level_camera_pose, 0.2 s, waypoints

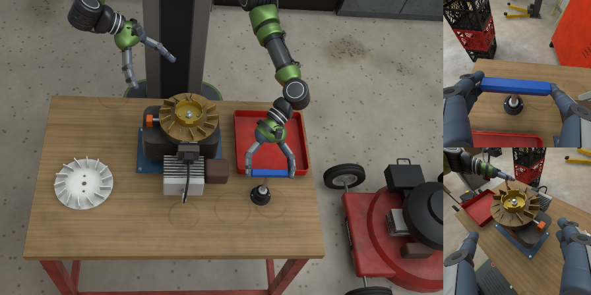R -88 1043 895, 58 61 -53, -67 0 -74, 126, tips 0 -75 146, 12 74 147, -12 74 147. L 259 1169 657, 3 58 -82, -100 0 -3, 104, tips 0 59 146, 12 -61 147, -12 -61 147. Base. Camera 1319, 9 84 53, 99 -10 0
R478761474558561447433500426126t500500500i500500500m500500500 L565792414503558418400500497104t500500500i500500500m500500500 B500500500

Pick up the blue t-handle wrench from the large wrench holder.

L565773414502558418400500497090t500469500i500529501m500529501
